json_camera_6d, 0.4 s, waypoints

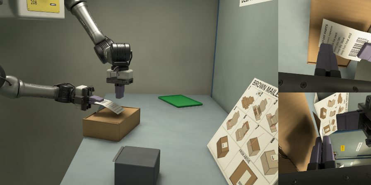R -166 36 1224, 94 18 -30, 10 -96 -25, 0. L -79 10 1187, -2 98 22, -94 -9 33, 0. Base. Camera 1253, 2 -98 -22
{"right": {"position": [-0.166, 0.036, 1.224], "rotation": [0.337, -0.201, 0.920, 0.104, -0.963, -0.248], "gripper": 0.000}, "left": {"position": [-0.079, 0.010, 1.187], "rotation": [-0.339, 0.200, -0.919, -0.940, -0.095, 0.326], "gripper": 0.000}, "base": [0.000, 0.000, 0.000]}

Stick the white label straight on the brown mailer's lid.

{"right": {"position": [-0.166, 0.063, 1.227], "rotation": [0.337, -0.201, 0.920, 0.104, -0.963, -0.248], "gripper": 0.000}, "left": {"position": [-0.078, 0.043, 1.193], "rotation": [-0.339, 0.200, -0.919, -0.940, -0.095, 0.326], "gripper": 0.000}, "base": [0.000, 0.000, 0.000]}
